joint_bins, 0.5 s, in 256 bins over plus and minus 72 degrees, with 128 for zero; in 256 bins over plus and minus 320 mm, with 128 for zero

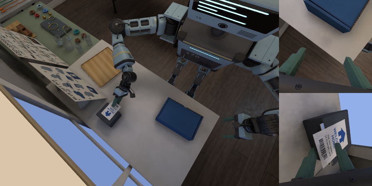R joints 122 60 -110 109 33 -55 -7, 629 -344 85, 75 -11 -66, 65 -9 75, 38. L joints 92 63 -48 116 93 -96 -24, 463 286 170, 8 -27 -96, -96 -28 0, 80. Torso joints 371. Base. Camera 789 -59 915, -34 -21 -92, -50 87 -1

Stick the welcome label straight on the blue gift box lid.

128 128 128 127 128 129 128 1 128 127 128 127 128 128 128 185 128 128 128 128
